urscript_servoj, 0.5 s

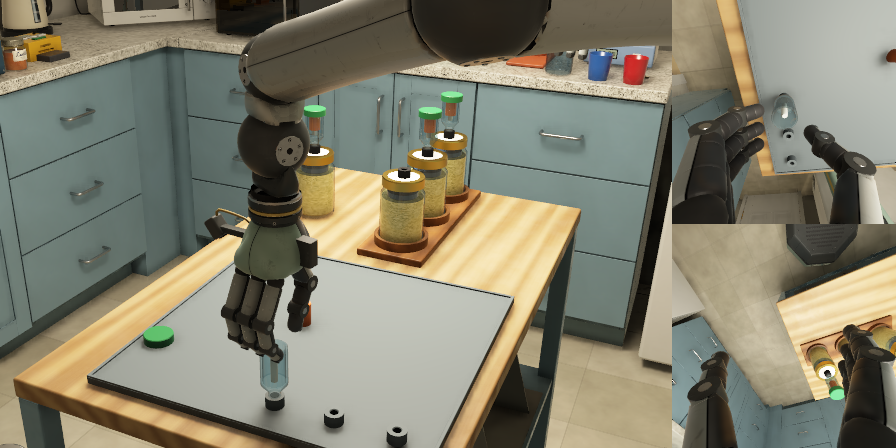R joints -36 135 38 111 -69 29 55, 491 -321 333, 0 0 -100, 0 100 0, 126, tips 0 -75 145, 23 74 147, 0 74 147, -23 74 147. L joints 109 76 -129 94 -69 3 -156, 443 530 119, 0 0 -100, 12 -99 0, 46, tips 0 33 145, 23 -31 146, 0 -31 147, -23 -31 146. Torso joints 840. Base. Camera -146 1094 615, 61 -68 -40, -74 -67 1
servoj([-0.6350, 2.3513, 0.6601, 1.9411, -1.2011, 0.5063, 0.9538]) # right
rq_move(0) # right
set_thumb([0.000, -0.075, 0.145]) # right
set_index([0.023, 0.074, 0.147]) # right
set_middle([0.000, 0.074, 0.147]) # right
set_ring([-0.023, 0.074, 0.147]) # right
servoj([1.8982, 1.3293, -2.2528, 1.6407, -1.2005, 0.0526, -2.7289]) # left
rq_move(163) # left
set_thumb([0.000, 0.033, 0.145]) # left
set_index([0.023, -0.031, 0.146]) # left
set_middle([0.000, -0.031, 0.147]) # left
set_ring([-0.023, -0.031, 0.146]) # left
set_torso([0.840])
set_base([0.000, 0.000, 0.0000])

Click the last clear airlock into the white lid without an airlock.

servoj([-0.6336, 2.3509, 0.6600, 1.9414, -1.2020, 0.5071, 0.9534]) # right
servoj([1.7756, 1.3088, -2.2024, 1.6069, -1.1355, 0.0344, -2.7376]) # left
rq_move(185) # left
set_thumb([0.000, 0.028, 0.145]) # left
set_index([0.023, -0.027, 0.146]) # left
set_middle([0.000, -0.026, 0.147]) # left
set_ring([-0.023, -0.026, 0.146]) # left
set_base([0.000, 0.000, -0.0001])
